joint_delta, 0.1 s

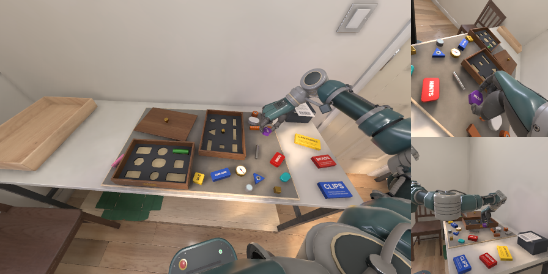R joints 69 79 -66 86 121 -84 -79, 459 -383 90, 1 -1 -100, 12 99 -1, 18, tips 15 24 124, 16 70 125, 6 45 63, -10 42 57, -22 41 51. Torso joints 576. Base. Head -14 49. Camera 128 -25 514, 64 -16 -76, -25 -97 0

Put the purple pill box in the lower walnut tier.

R495476507569483533564485t501517496i502484496m500500500r500500500l500501499 B500500500 E501500
